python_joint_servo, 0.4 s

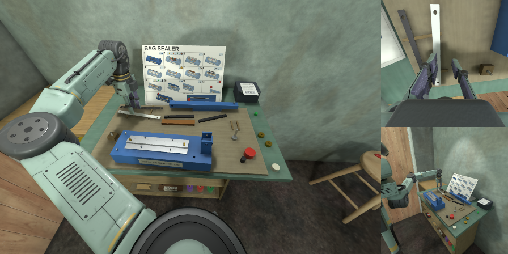R joints -60 101 87 72 -100 -98 91, 784 243 82, -2 -1 -100, -97 24 1, 32. Torso joints 610. Base. Camera 236 -3 520, 69 -2 -73, -4 -100 0
arm.servo_j([-1.050, 1.765, 1.511, 1.254, -1.749, -1.702, 1.589])
arm.gripper.move(0.032)
torso.move(0.610)
base.move(0.000, 0.000, 0.000)

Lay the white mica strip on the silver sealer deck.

arm.servo_j([-0.995, 1.733, 1.561, 1.143, -1.711, -1.646, 1.672])
torso.move(0.609)
